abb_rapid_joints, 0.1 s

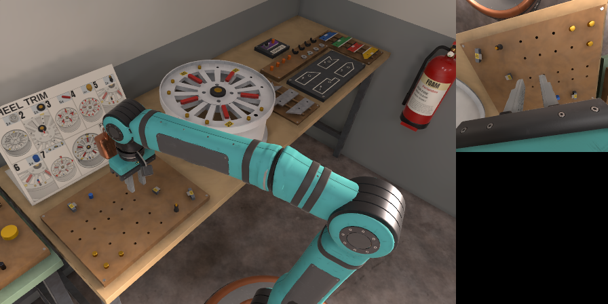R joints -19 -13 110 -1 83 13, 497 147 142, 1 -1 -100, -10 99 -1, 28. Base. Camera -105 459 919, 48 -53 -70, -69 -72 8
MoveAbsJ [-19.1,-13.3,110.3,-0.9,82.6,13.3], vmax, fine, tool0;
g_MoveTo 27.8;
Set_base [0.0,0.0,0.0];

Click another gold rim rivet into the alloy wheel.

MoveAbsJ [-27.7,-14.2,114.2,-0.3,79.6,21.9], vmax, fine, tool0;
Set_base [0.2,0.0,0.0];
